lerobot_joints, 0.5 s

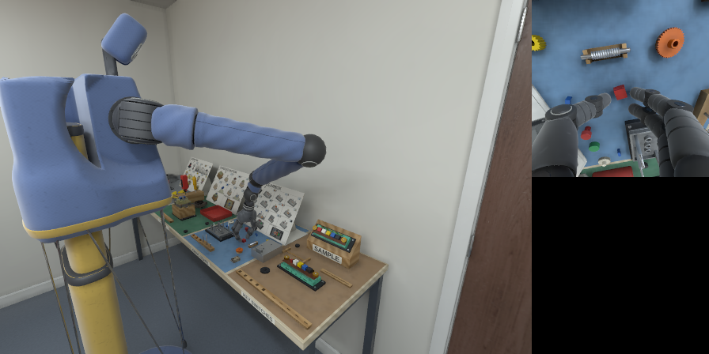R joints 79 35 -116 113 -52 -14 -6, 565 -72 32, -6 21 -97, -97 20 11, 30, tips 0 -27 177, 15 25 178, -15 25 178. Torso joints 918. Base. Camera -179 -1102 720, 64 72 -26, 75 -67 -1
{"j1.pos": 78.7, "j2.pos": 34.5, "j3.pos": -116.0, "j4.pos": 112.7, "j5.pos": -51.7, "j6.pos": -13.9, "j7.pos": -5.9, "grip.pos": 20, "thumb_x.pos": 0.0, "thumb_y.pos": -27.2, "thumb_z.pos": 176.9, "index_x.pos": 15.2, "index_y.pos": 25.0, "index_z.pos": 177.7, "middle_x.pos": -15.2, "middle_y.pos": 25.3, "middle_z.pos": 177.8, "t1.pos": 917.8, "forward.pos": 0.0, "left.pos": 0.0, "turn_left.pos": 0.0}

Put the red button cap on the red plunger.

{"j1.pos": 78.2, "j2.pos": 34.6, "j3.pos": -116.1, "j4.pos": 112.4, "j5.pos": -51.3, "j6.pos": -14.4, "j7.pos": -6.3, "grip.pos": 8, "thumb_x.pos": 0.0, "thumb_y.pos": -16.3, "thumb_z.pos": 176.8, "index_x.pos": 15.2, "index_y.pos": 15.5, "index_z.pos": 177.7, "middle_x.pos": -15.2, "middle_y.pos": 15.8, "middle_z.pos": 177.8, "t1.pos": 917.9, "forward.pos": 0.0, "left.pos": 0.0, "turn_left.pos": 0.0}
